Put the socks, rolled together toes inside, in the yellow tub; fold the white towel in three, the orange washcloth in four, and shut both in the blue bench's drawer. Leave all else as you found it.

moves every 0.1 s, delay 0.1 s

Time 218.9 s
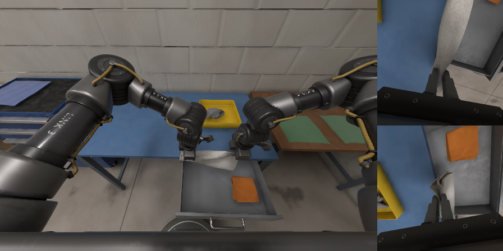C548 R553634328500598521498521402007e606538321 L501639330500598520497520402012e450541329 E500548

hold
R503500499501500500500 L502499499501499500500
R502500499
L500500500
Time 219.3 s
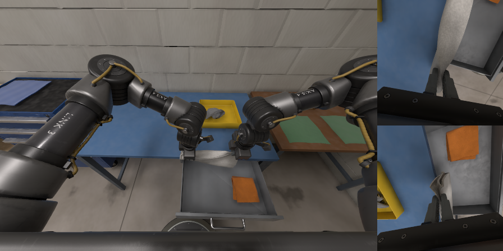C548 R553634328500598521498521402007e606538321 L501639330500598521498521402012e450541329 E500548

R500499500
hold
hold
hold
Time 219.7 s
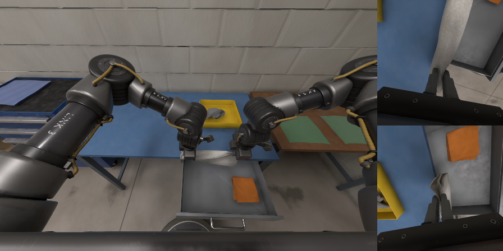C548 R554634328500598521498521402007e607538321 L502639330500598521498521402012e451541329 E500548

hold
R499500500
hold
hold
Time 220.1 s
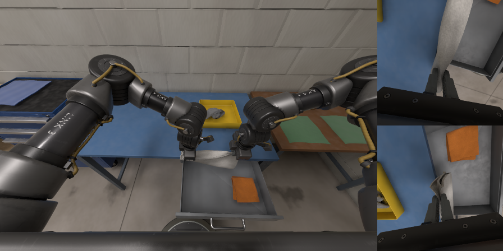C548 R554634328500598521498521402007e607538321 L501639330500598521498521402012e450541329 E500548

hold
hold
hold
hold
